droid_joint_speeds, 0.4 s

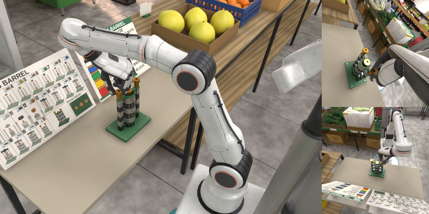R joints 3 23 73 -84 150 80, 547 -117 238, 0 0 -100, -84 -54 0, 10, tips 21 44 176, 23 87 178, 9 64 89, -14 60 80, -31 59 72. Torso joints 406. Base. Camera 73 635 959, 27 -69 -67, -91 -41 6

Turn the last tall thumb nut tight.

[0.02, 0.03, -0.04, -0.06, 0.12, 0.02, 1.00, 0.000, 0.000, 0.000, 0.000, 0.000, 0.000, 0.000, 0.000, 0.000, 0.000, 0.000, 0.000, 0.000, 0.000, 0.000, 0.000, 0.000, 0.000, 0.000]
